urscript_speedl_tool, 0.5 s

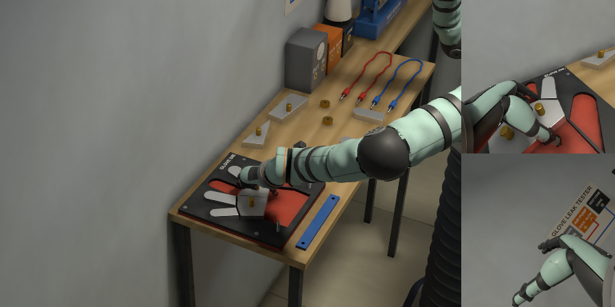R 293 614 1603, -90 -17 -41, -42 5 91, 81, tips 13 -10 103, 18 89 104, 3 89 105. L 41 1068 1278, 14 91 40, 94 0 -34, 51, tips 13 4 105, 13 -82 105, 6 -37 62. Base. Camera 1096, -1 60 80, 100 2 0

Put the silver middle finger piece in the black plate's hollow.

speedl(in_tool([0.000, 0.000, 0.001, 0.00, 0.00, 0.00]), a=5) # right
rq_move(0) # right
set_thumb([0.000, 0.000, 0.000]) # right
set_index([0.000, 0.000, 0.000]) # right
set_middle([0.000, 0.000, 0.000]) # right
speedl(in_tool([0.087, 0.021, -0.070, -0.07, -0.12, 0.17]), a=5) # left
rq_move(138) # left
set_thumb([0.001, -0.020, 0.000]) # left
set_index([0.000, 0.024, 0.000]) # left
set_middle([0.000, 0.000, 0.000]) # left
set_base([0.000, 0.000, 0.000])
